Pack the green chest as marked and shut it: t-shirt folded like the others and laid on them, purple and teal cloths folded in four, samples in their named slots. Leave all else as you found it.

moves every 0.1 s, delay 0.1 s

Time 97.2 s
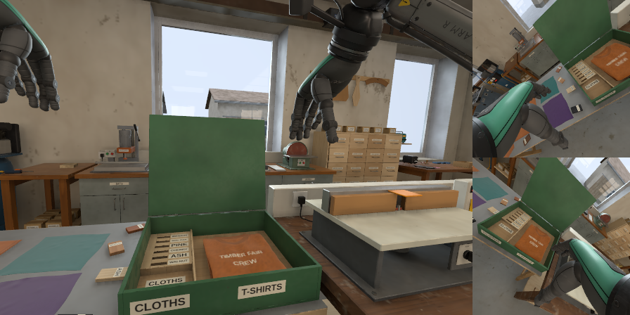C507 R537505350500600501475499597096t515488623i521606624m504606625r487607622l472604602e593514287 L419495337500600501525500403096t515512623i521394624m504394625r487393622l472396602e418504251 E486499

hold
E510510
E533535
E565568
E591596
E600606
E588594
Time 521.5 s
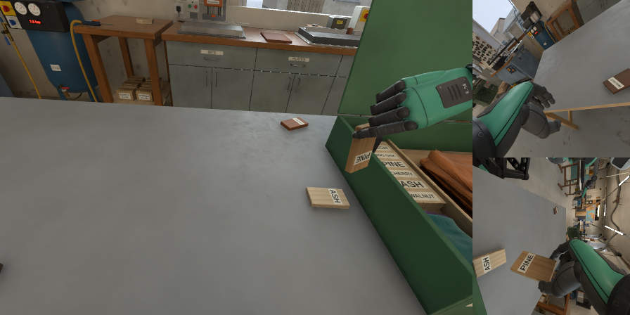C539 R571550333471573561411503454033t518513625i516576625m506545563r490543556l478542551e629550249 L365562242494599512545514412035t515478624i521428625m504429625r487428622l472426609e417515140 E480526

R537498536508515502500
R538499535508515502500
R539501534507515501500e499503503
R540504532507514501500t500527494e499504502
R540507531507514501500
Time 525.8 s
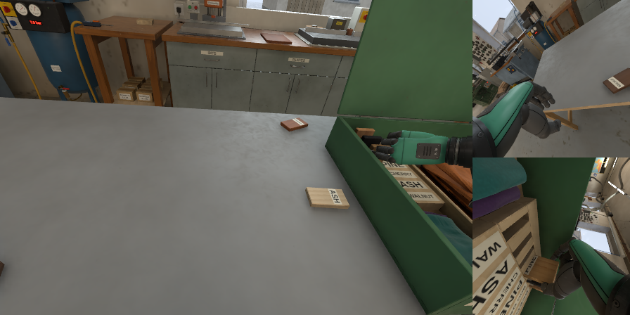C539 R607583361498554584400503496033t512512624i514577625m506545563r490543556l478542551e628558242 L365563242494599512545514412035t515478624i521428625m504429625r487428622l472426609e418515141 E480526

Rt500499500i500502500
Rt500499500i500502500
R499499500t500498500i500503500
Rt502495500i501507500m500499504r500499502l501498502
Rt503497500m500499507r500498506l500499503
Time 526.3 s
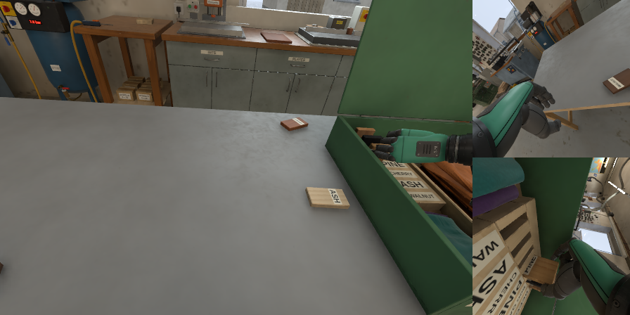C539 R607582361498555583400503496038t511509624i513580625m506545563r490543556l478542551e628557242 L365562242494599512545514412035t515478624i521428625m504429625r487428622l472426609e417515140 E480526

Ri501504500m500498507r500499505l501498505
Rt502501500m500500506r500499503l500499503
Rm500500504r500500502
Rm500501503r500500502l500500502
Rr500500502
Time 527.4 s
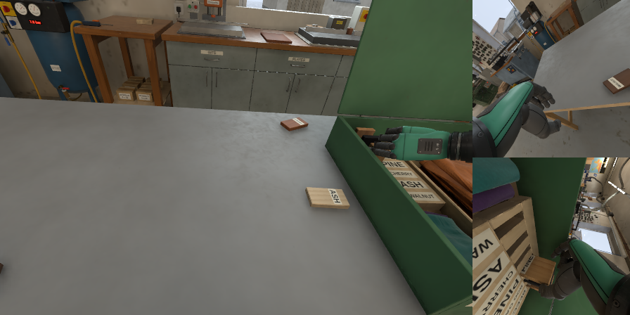C539 R607580362498555583400503496042t515507624i515585625m506543574r490541565l478540559e628557242 L365562242494599512545514412035t515478624i521428625m504429625r487428622l472426609e417515140 E480526

R493457497499497501500e501493507
R487456494497495501500e500494511
R476462487494492501500
R467472481492489500500
R459482476490486499500
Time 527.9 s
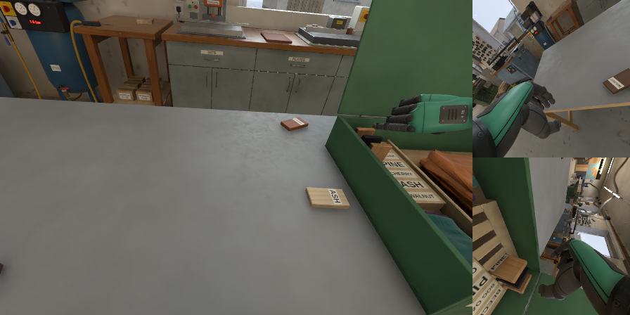C539 R601560359492558581401501489042t515507624i515585625m506543574r490540566l479539560e629553246 L365562242494599512545514412035t515478624i521428625m504429625r487428622l472426609e417515140 E480526

R459488475489485499500
R463493476490486499500
R469496478491488498500e499496509
R477497482493490498500
R485498488495493498500
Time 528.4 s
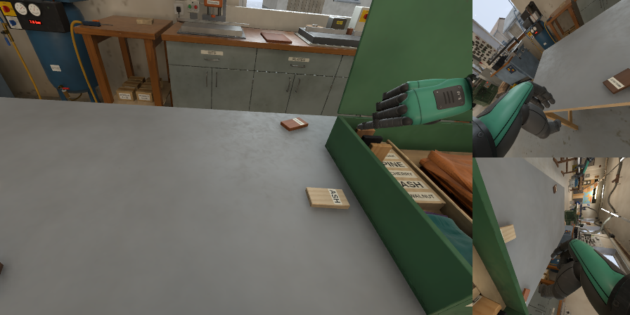C539 R582555346477571566406500467042t515507624i515586625m506543574r490540566l479539560e629549250 L365562242494599512545514412035t515478624i521428625m504429625r487428622l472426609e417515140 E480526

R492499494
hold
R500500499
hold
hold
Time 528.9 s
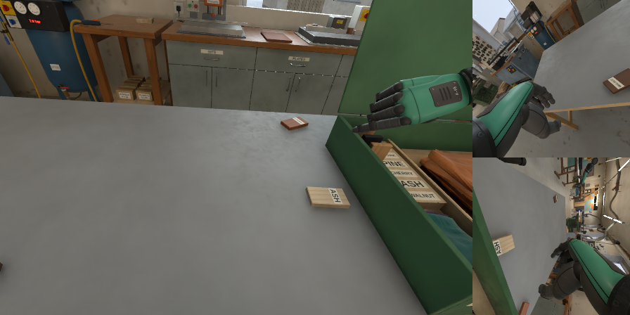C539 R578554343474574562408500461042t515507624i515586625m506543574r490540566l479539560e629548251 L365562242494599512545514412035t515478624i521428625m504429625r487428622l472426609e417515140 E480526

R500499501
R497498503501500501500
R493495507503500502500
R487491512505500504500
R482486517507500506500
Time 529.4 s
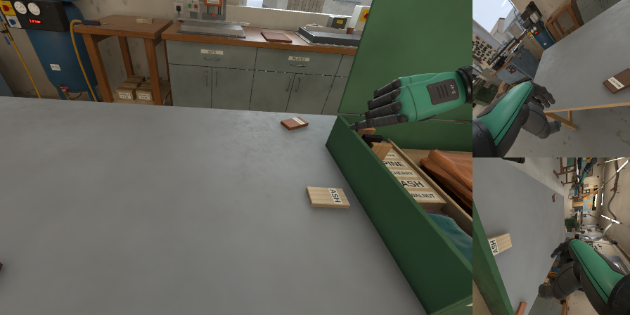C539 R576553344473572564408499461042t515507624i515586625m506543574r490540566l479539560e628547252 L365562242494599512545514412035t515478624i521428625m504429625r487428622l472426609e417515140 E480526

R476482522509500507500
R471479526510501509500
R465476530511502510500
R461473533513503512500
R458471536514504514500
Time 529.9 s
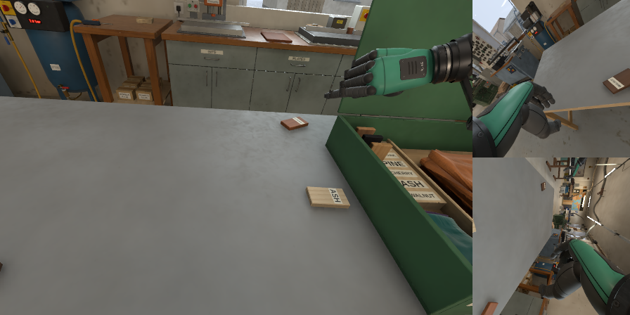C539 R562542357464557574408493462042t515507624i515586625m506543574r490540566l479539560e627543259 L365562242494599512545514412035t515478624i521428625m504429625r487428622l472426609e417515140 E480526

R456470538514506515500
R455471539513508516500
R454473540512510517500
R455478541510512517500e482491531 Le500500499
R457484541508514516500
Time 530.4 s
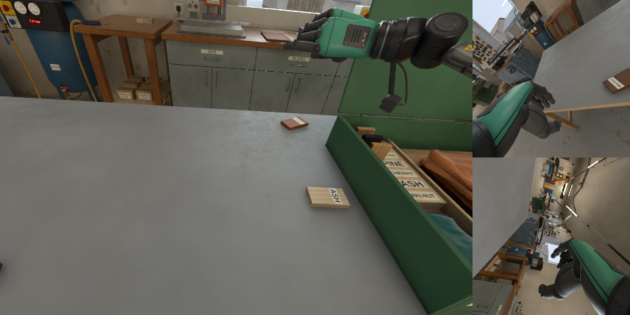C539 R539527377463530588408475469042t515507624i515586625m506543574r490540566l479539560e621535272 L365562242494599512545514412035t515478624i521428625m504429625r487428622l472426609e417515140 E480526

R461492540505517516500
R466498538503520515500
R473506536500522514500e473504530
R479514533497524512500e473507527
R486525529493525510500e473511525
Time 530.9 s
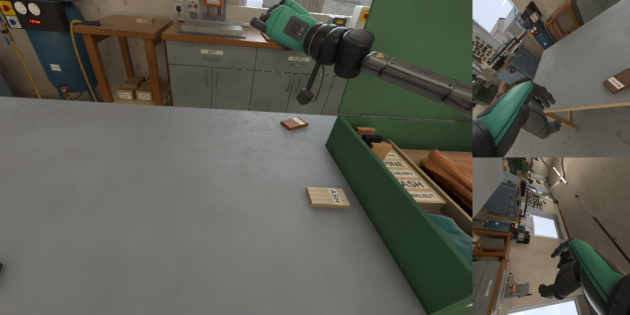C539 R523525397486519597412453497042t515507624i515586625m506543574r490540566l479539560e609533288 L365562242494599512545514412035t515478624i521428625m504429625r487428622l472426609e417515140 E480526

R493531524490526507500e473510522
R504537519486528505500e476510518
R516535513483528503500e481508513
R524539506479527501500e484509510
R525540499477524499500e485508509
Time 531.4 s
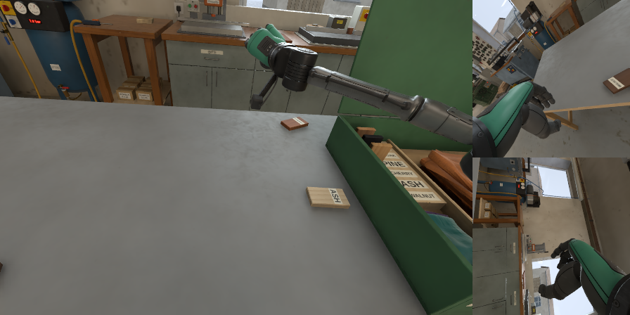C539 R526543407526541587426450545042t515507624i515586625m506543574r490540566l479539560e597538298 L365562242494599512545514412035t515478624i521428625m504429625r487428622l472426609e418515140 E480526

R520541491476521498500e487506507
R515541485476517496500e488506507
R512536482477514495500e489505506
R508533480478510495500e490506505
R505525480481507496500e491504504
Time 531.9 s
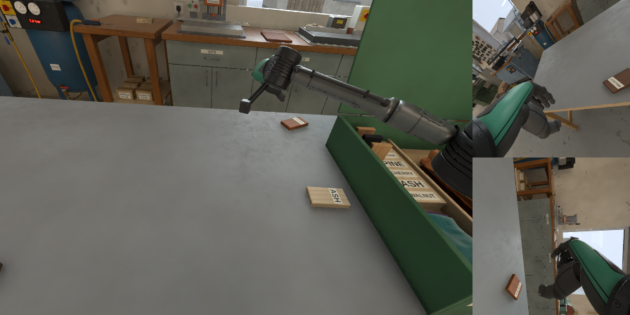C539 R536564400552567553444480580042t515507624i515586625m506543574r490540566l479539560e591541301 L365562242494599512545514412035t515478624i521428625m504429625r487428622l472426609e417515140 E480526

R503520482485505497500
R503514487489504498500
R501509492493502499500
R500504496496501499500
hold
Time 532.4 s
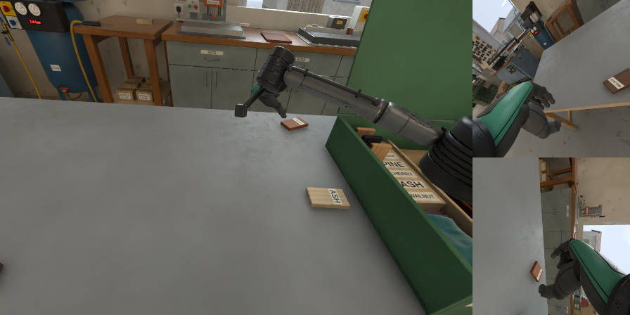C539 R537572392557574534449499586042t515507624i515586625m506543574r490540566l479539560e588543303 L365562242494599512545514412035t515478624i521428625m504429625r487428622l472426609e417515140 E480526

hold
hold
R504502504i500501500
R507505509t500494500i500506500
R512509515t500493500i500508500
R514512519501500499500
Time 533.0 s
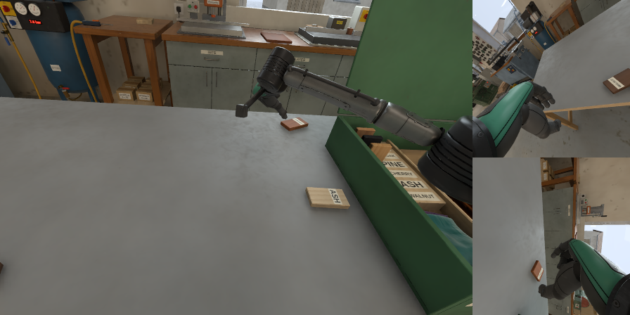C539 R538573394558574534449500586044t514506624i514587625m506543574r490540566l479539560e588543303 L365562242494599512545514412035t515478624i521428625m504429625r487428622l472426609e417515140 E480526

R518516524
R520518527501501499500
R522518529501501499500
R521518529
R521518529502500499500
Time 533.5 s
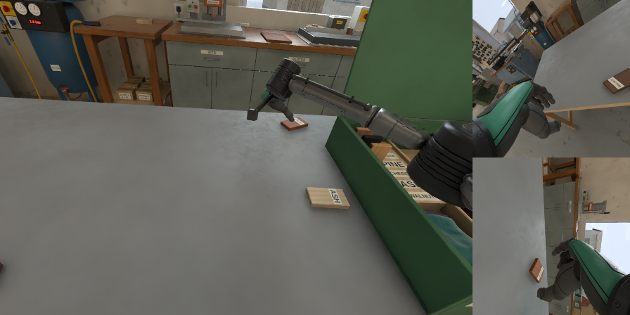C539 R547581406559573533451500587053t514500624i514594625m506543574r490540566l479539560e585546304 L365562242494599512545514412035t515478624i521428625m504429625r487428622l472426609e417515140 E480526

R521517529502500499500
R520516526502500499500
R517514523501500499500
R512511518501500499500
R508507513
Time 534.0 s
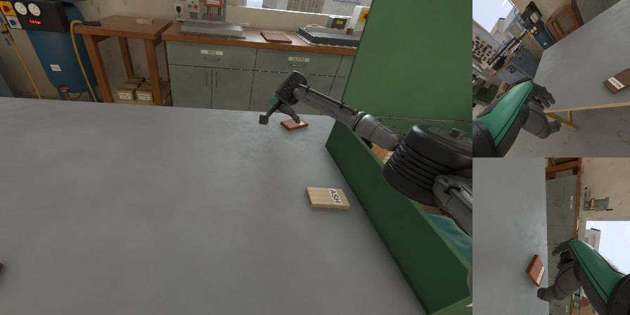C539 R557590419561572534451500587053t514500624i514594625m506543574r490540566l479539560e577549306 L365562242494599512545514412035t515478624i521428625m504429625r487428622l472426609e417515140 E480526

R504503506
R502500502
hold
hold
hold
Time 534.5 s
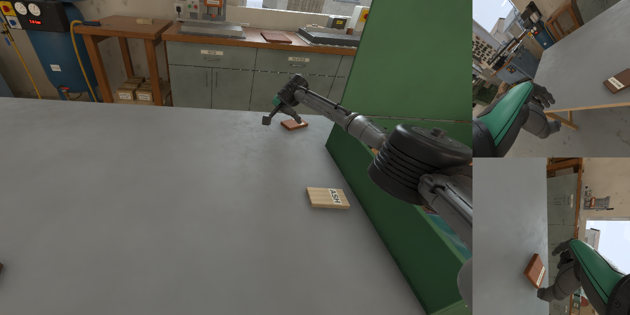C539 R559592423561571534451500587053t514500624i514594625m506543574r490540566l479539560e573550307 L365562242494599512545514412035t515478624i521428625m504429625r487428622l472426609e417515140 E480526

R499501500t501501500i501499500
R499504500
R499507500
R500509500
R500510500
R499511500
